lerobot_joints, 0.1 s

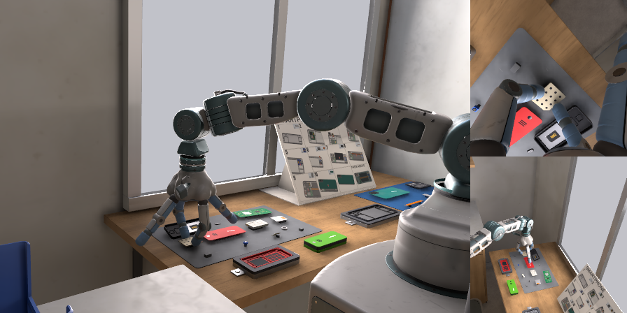R joints 75 -104 71 39 1 70 29, 575 103 781, 0 0 -100, 100 -1 0, 25, tips 0 -22 158, 124 0 138, 0 22 157, -124 0 138. Torso joints 544. Camera -175 596 1162, 76 -62 -21, -62 -78 5
{"j1.pos": 74.8, "j2.pos": -104.2, "j3.pos": 70.8, "j4.pos": 39.4, "j5.pos": 0.6, "j6.pos": 70.0, "j7.pos": 29.3, "grip.pos": 15, "thumb_x.pos": 0.0, "thumb_y.pos": -21.9, "thumb_z.pos": 157.6, "index_x.pos": 124.0, "index_y.pos": 0.0, "index_z.pos": 138.2, "middle_x.pos": 0.0, "middle_y.pos": 21.9, "middle_z.pos": 157.0, "ring_x.pos": -124.0, "ring_y.pos": 0.0, "ring_z.pos": 138.2, "t1.pos": 543.7}

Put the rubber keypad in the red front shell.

{"j1.pos": 74.8, "j2.pos": -104.2, "j3.pos": 70.8, "j4.pos": 39.5, "j5.pos": 0.6, "j6.pos": 69.9, "j7.pos": 29.2, "grip.pos": 12, "thumb_x.pos": 0.0, "thumb_y.pos": -16.9, "thumb_z.pos": 157.6, "index_x.pos": 124.6, "index_y.pos": 0.0, "index_z.pos": 138.3, "middle_x.pos": 0.0, "middle_y.pos": 17.9, "middle_z.pos": 158.1, "ring_x.pos": -124.6, "ring_y.pos": 0.0, "ring_z.pos": 138.3, "t1.pos": 543.7}
